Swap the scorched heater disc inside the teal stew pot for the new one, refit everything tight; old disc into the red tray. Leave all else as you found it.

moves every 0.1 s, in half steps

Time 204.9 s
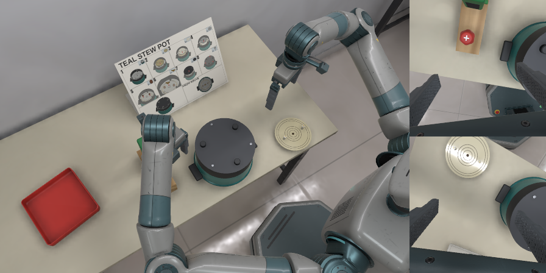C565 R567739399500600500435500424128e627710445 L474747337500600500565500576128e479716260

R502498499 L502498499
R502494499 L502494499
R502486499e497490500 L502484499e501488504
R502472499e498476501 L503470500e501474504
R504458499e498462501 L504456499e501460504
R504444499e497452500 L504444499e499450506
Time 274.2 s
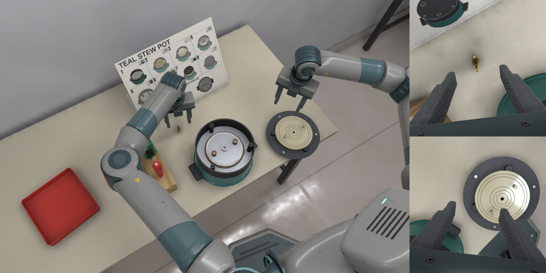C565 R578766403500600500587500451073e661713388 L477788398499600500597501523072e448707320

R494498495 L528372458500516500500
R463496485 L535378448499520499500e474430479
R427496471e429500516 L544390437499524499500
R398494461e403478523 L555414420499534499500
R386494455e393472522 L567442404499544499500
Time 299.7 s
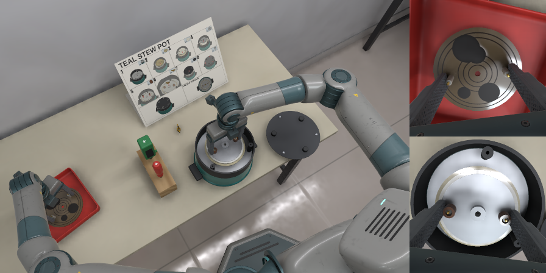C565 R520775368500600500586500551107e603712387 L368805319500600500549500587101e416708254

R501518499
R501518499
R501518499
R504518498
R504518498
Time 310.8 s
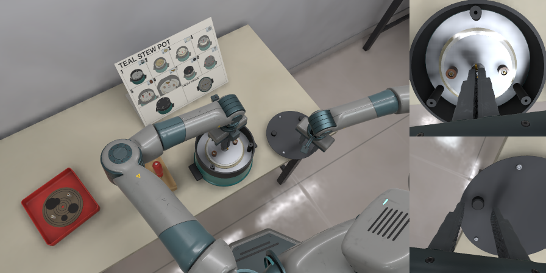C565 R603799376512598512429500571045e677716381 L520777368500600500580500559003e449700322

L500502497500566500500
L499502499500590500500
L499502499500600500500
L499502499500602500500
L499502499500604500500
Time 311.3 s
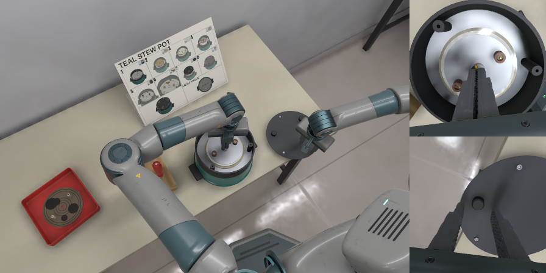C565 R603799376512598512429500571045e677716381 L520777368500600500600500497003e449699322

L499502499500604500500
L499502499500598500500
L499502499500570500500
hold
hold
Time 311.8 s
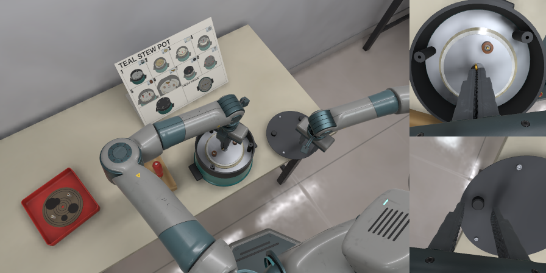C565 R603799376512598512429500571045e677716381 L520777368500600500585500447003e449698322

hold
hold
L500502500499502501537
hold
hold
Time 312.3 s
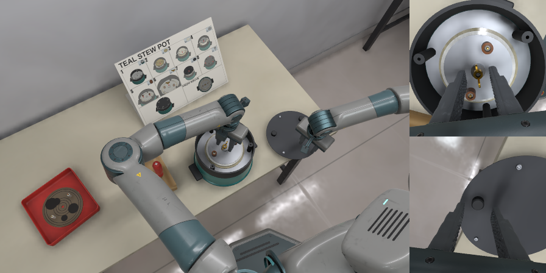C565 R603799376512598512429500571045e677716381 L520777368500600500584500446040e450698322

L500498497
R500496497 L503496497501498499500
L516494509501490499500
L534492523500480500500e535496530
L545494522500474500500e541492535
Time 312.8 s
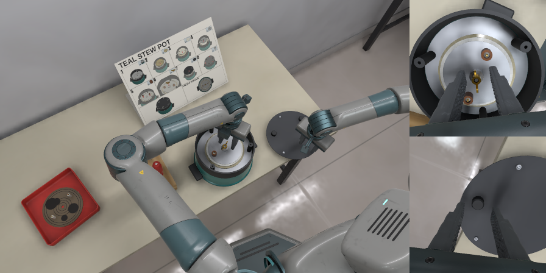C565 R603799376512598512429500571045e677716381 L522777370500600500587500451040e452698324

L549496512501472501500e543500534
L544498497501472501500e532506524
L536496481500470500500e519504515
L523498466501470499500
L508498456501470499500
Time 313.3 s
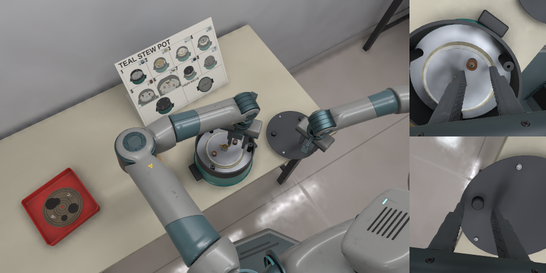C565 R603799376512598512429500571045e677716381 L531777369500600500596500470040e458698329

L496498451500472500500
L486498450499472499500
L476500459499470499500
L464500478500470500500
L459500498500470500500
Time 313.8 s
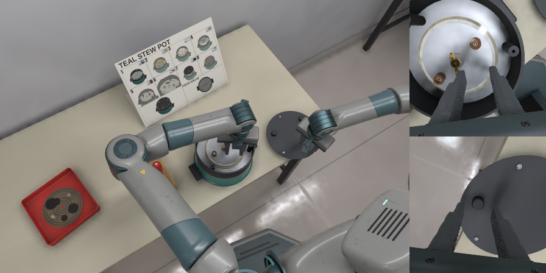C565 R603799376512598512429500571045e677716381 L527777361500600501600500494039e452698324

L458500513499472501500
L465498530499470501500
L474498546500470500500
L486498557500470500500
L494498560500472500500
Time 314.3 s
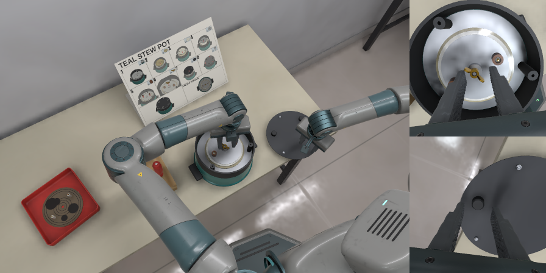C565 R603799376512598512429500571045e677717381 L521777369500600500599500516040e451699323

L508498553500472500500
L523498540501472501500
L534498525503472500500
L540498510503472500500
L539498490503470500500
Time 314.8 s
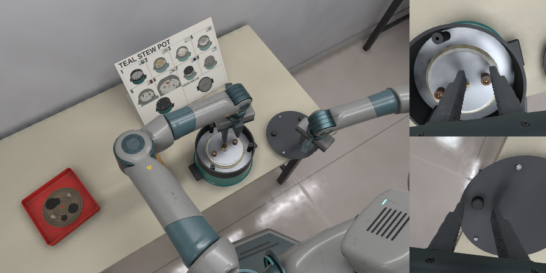C565 R603799376512598512429500571045e677717381 L527777376500600500593500536040e457699328

L534500472500470500500
L526500456500470500500
L519500452500472500500
L505498453501472499500
L487498461501472499500
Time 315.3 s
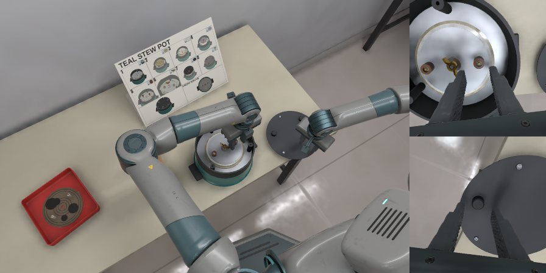C565 R603799376512598512429500571045e677716381 L531777369499600501583500556039e458700329

L469500472499470499500
L457500482499470499500
L452500499499470499500
L448498518500470500500
L449498535500470500500
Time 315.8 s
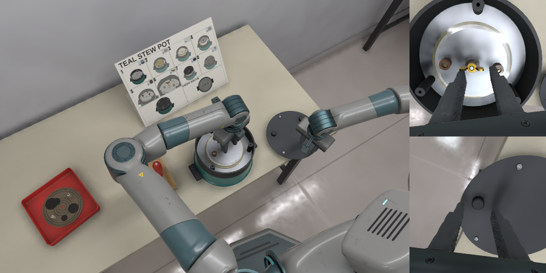C565 R603799376512598512429500571045e677716381 L523777368501600500569500573039e451701323

L452498543500472503500
L468498547501472501500
L489498544500472500500e516494515
L510498539500472500500
L524498533501470501500
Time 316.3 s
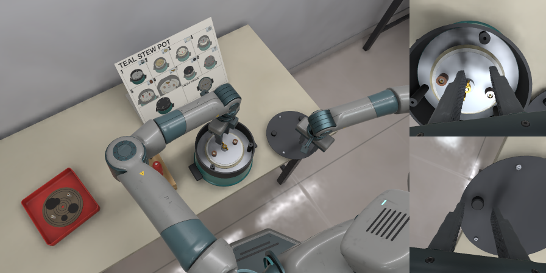C565 R603799376512598512429500571045e677717381 L518777377500600499552501586040e452700324

L533498517501470501500
L540498501503472500500
L531498493
L520498493501490499500
hold
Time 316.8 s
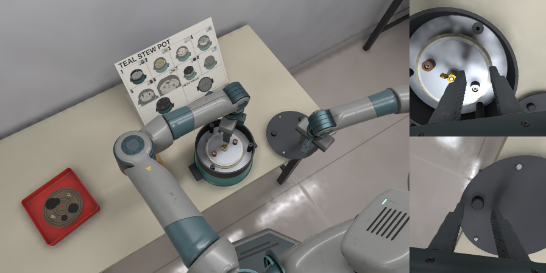C565 R603799376512598512429500571045e677717381 L524777378499600500538500592040e457701328

hold
hold
L515498489500490500500
L527498479500480500500
L527498468500474500500
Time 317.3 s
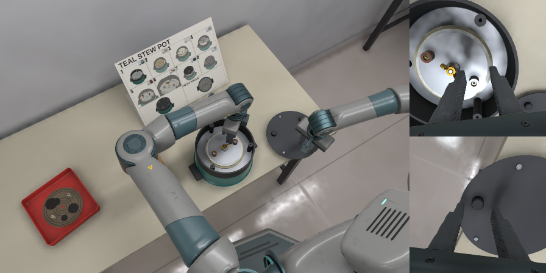C565 R603799376512598512429500571045e677717381 L527777377499600500532500595039e458701329

L511498461500472500500
L492500458501472499500
L477500460501470499500
L460500469499470499500
L448498482499470499500
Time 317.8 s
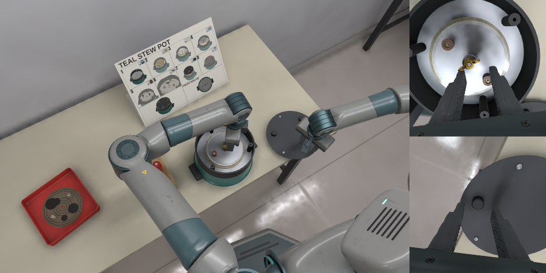C565 R603799376512598512429500571045e677717381 L524777370500600500510500599039e453702325

L439498496500470500500
L435498503500472500500
L445498515499472501500
L460500526499472501500
L479500535500472503500
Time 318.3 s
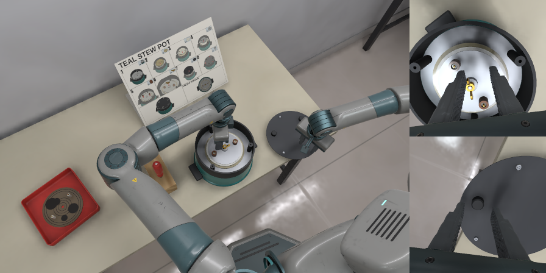C565 R603799376512598512429500571045e677717381 L513777372500600500489501599040e447702319

L495498538501470501500
L513498536501470501500
L531498528503470500500
L543498518500472500500
L549498509501472499500
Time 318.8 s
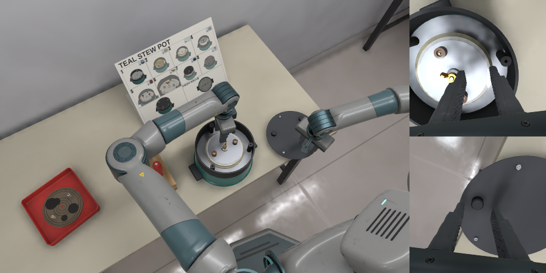C565 R603799376512598512429500571045e677717381 L518777379500600500468500595040e452702324

L544498494500472500500
L533500479501470501500
L520500464501470501500
L506498454501470499500
L488498451501472499500
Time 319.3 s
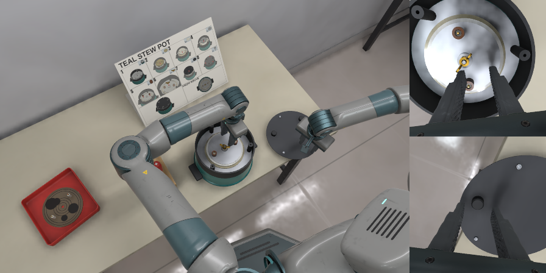C565 R603799377512598512429500571045e677717381 L523777374500600501448499585039e454703326

L474498452499472499500
L477500463
L489500474497496500461
L498500485500536500500
L501500493500576500500e503490503
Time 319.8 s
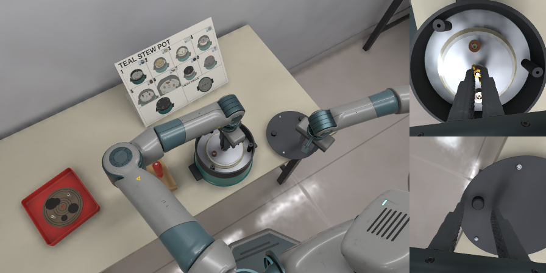C565 R603799376512598512429500571045e677717381 L520778368500600500449500586003e450704321

L500498497500606500500
L499498499500616500500
L499498499500620500500
L499498499500620500500
L499498499500620500500
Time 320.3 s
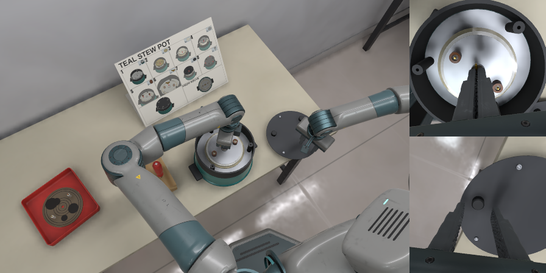C565 R603799376512598512429500571045e677716381 L520778368500600500532500595003e449702321

L499498499500620500500
L499498499500620500500e506486505
L499498499500620500500
L499498499500620500500
L499498499500620500500
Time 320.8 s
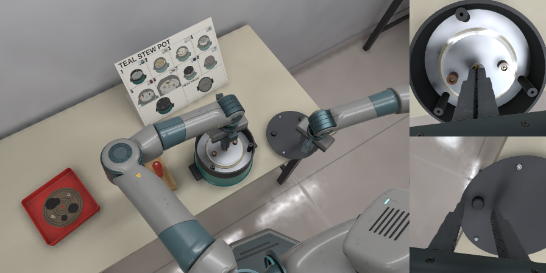C565 R603799376512598512429500571045e677716381 L520778368500600500594500535003e449699322

L499498499500620500500
L499498499500614500500
L499498499501582501500
L499498499501546501500
hold
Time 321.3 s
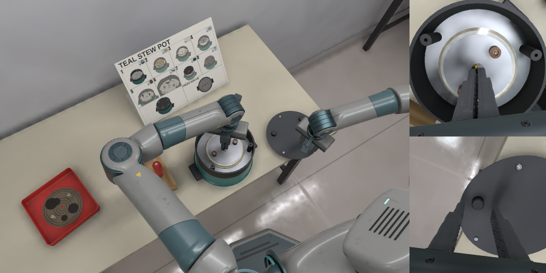C565 R603799376512598512429500571045e677716381 L520778368500600500597500477003e450698322

hold
hold
hold
R498510496 L499498499500502500527
R497520494500498500500 L499494499500500500500
R498526493 L499476499
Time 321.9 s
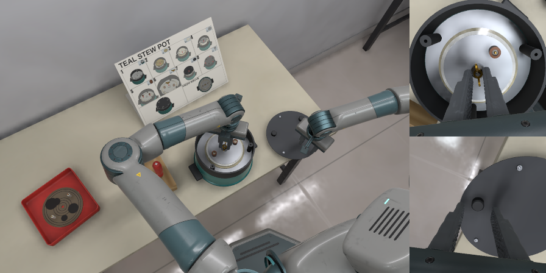C565 R603801376512598512429500571045e677717381 L520777368500600500597500475030e450698322

R500522494 L500456497
L501440496
R500504497500500500460 L496434496501494501540
R499500499500500500460 L467440494503468500540
R499498499500500500460 L432446495506436500540
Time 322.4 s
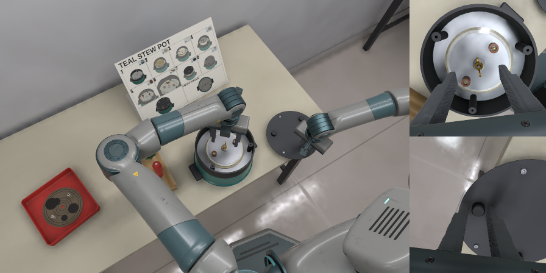C565 R603804376512598512429500570021e676718381 L519766368499600501598501481070e448692321

R499498499500500500479 L408450491507414501540
L398450490509404502540
L398452490509402502500e448468436
R500498497 L398452490509402502500
L396452492507402504500
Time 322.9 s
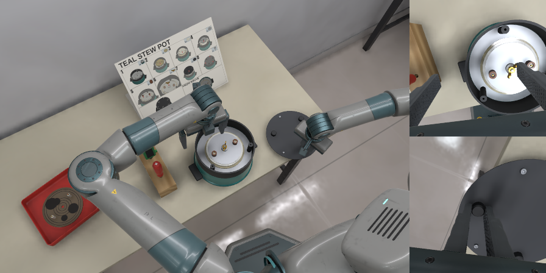C565 R603804376512598512429500570021e676719381 L498756366496600506588501547127e436685307

L395452490506402505500
L393452489506402508500
L395452488506402508460
L396450486503402508460
L396450486502402510460e483468465
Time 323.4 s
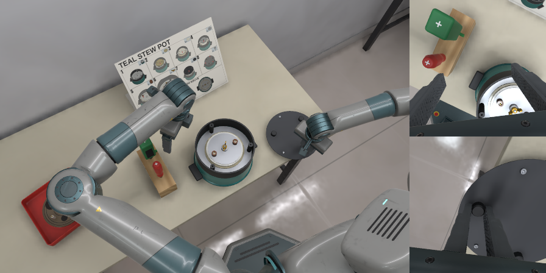C565 R603804376512598512429500570021e676719381 L475746364488599504533500594094e429680295

L397450485502402510478
L396452483499402510500
R501498499501500501500 L399452483499402510500
L403454484499408510500
L433466487500436508500
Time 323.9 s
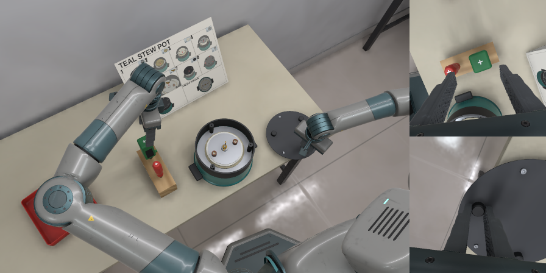C565 R603804376512599512429500570021e677719381 L453736361483598492462501592072e427675290

L466482493
L491494495500490503500
hold
L501498499
hold
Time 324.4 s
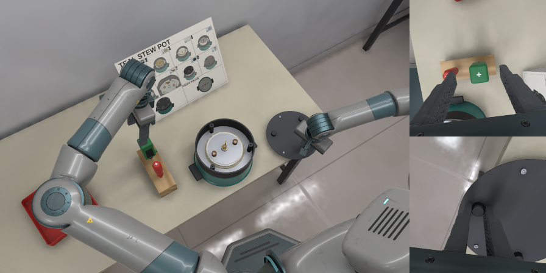C565 R603804376512599512429500570021e677719381 L448734360482598490449500586072e427674289

R499494499 L503518500
R499486499 L506556500
R499474499 L507590498
R501458499 L506602497e499542510
R490434496 L504598498e500542511
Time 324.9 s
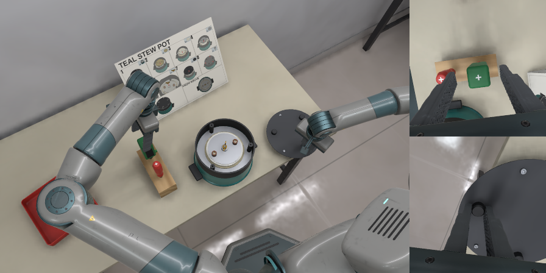C565 R603799376512599512429500570021e677717381 L449749361482598489449500586072e426680290

R471404487 L504590498
R451382482 L503588497
R442372480 L500588497
R438370479e428430537 L499584499
R438368479e421424533 L501576499
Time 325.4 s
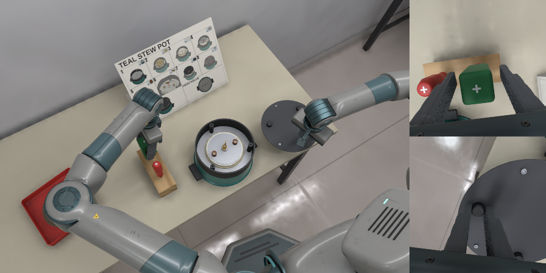C565 R592774372512599512429500570021e667706387 L449768361482598489449500586072e426689291

R429382473e414428532 L501556499
R411404467500498500500e388424530 L503530497
R392438461e365430526 L501510499500500500460e502510504
R376466457e352452519 L500502497500500500460e502500507
R368484455e343478508 L500498497500500500460e500498506
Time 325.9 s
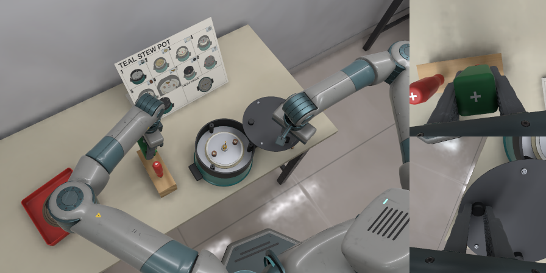C565 R571759365513598512428501570021e642690393 L449774361482598489449500586042e426692292

R363494454e346494500 L503498497500500500490
R363496454 L503498497500500500490
R363498454 L503498497500500500490
R368506455500498503500
R375522456
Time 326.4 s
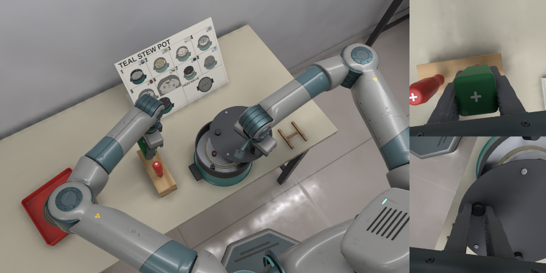C565 R541759355513598512428501569021e609690390 L449774360482598490449499586042e426692291

R402538465
R441550479
R476544491
R496528499
hold
